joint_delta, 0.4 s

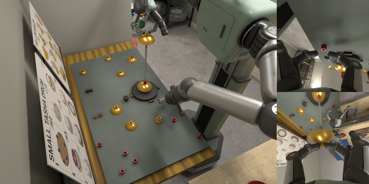R joints 124 46 -89 119 -61 32 14, 450 -37 1257, 8 55 -83, -98 19 3, 10, tips 0 -16 129, 23 77 145, 0 12 131, -23 78 145. L joints 90 54 -112 128 -45 4 -25, 361 91 923, -12 -52 -85, 99 -10 -8, 24, tips 0 22 129, 23 -102 130, 0 -20 131, -23 -101 131. Torso joints 774. Base. Camera 731 629 1680, -23 -63 -74, -94 34 0

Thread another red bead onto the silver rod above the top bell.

R446541474551560435490490t500509494i500500500m500487493r500500500 L483474481484526477495501t500500500i500499500m500500500r500498498 T501 B500500500
